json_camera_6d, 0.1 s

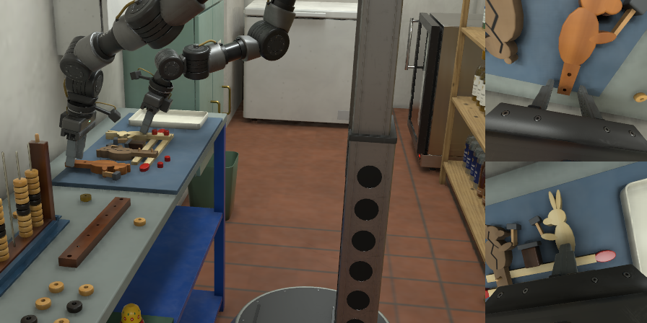R -285 -96 1835, -38 84 37, 15 -34 93, 0. L -429 -10 1611, -22 90 37, -14 35 -93, 47. Base. Camera 606, 1 -94 -35
{"right": {"position": [-0.285, -0.096, 1.835], "rotation": [-0.911, -0.413, -0.003, 0.152, -0.341, 0.928], "gripper": 0.000}, "left": {"position": [-0.429, -0.010, 1.611], "rotation": [0.966, 0.252, -0.052, -0.141, 0.348, -0.927], "gripper": 0.047}, "base": [0.000, 0.000, 0.000]}

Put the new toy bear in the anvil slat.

{"right": {"position": [-0.285, -0.111, 1.827], "rotation": [-0.911, -0.412, -0.003, 0.152, -0.341, 0.928], "gripper": 0.015}, "left": {"position": [-0.429, 0.000, 1.614], "rotation": [0.966, 0.255, -0.053, -0.141, 0.340, -0.930], "gripper": 0.007}, "base": [0.000, 0.000, 0.000]}
